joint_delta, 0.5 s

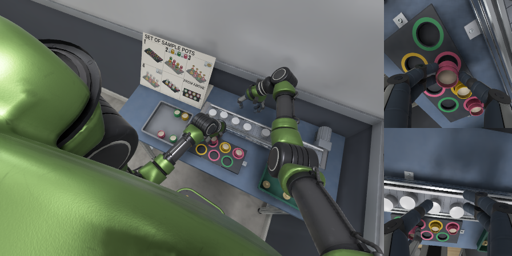R joints -20 41 46 40 -88 88, 636 58 151, 0 0 -100, 35 -94 0, 50, tips 0 -34 145, 12 33 147, -12 33 147. L joints -11 -13 106 15 -55 156, 435 131 68, 0 0 -100, 87 -50 0, 32, tips 0 25 145, 12 -23 146, -12 -24 147. Torso joints 824. Base. Camera 85 34 928, 36 23 -91, 55 -84 0

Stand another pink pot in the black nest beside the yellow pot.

R500500500500500500501t500499500i500500500m500500500 L502508439513550481485t500489497i500508498m500510497 B500500500
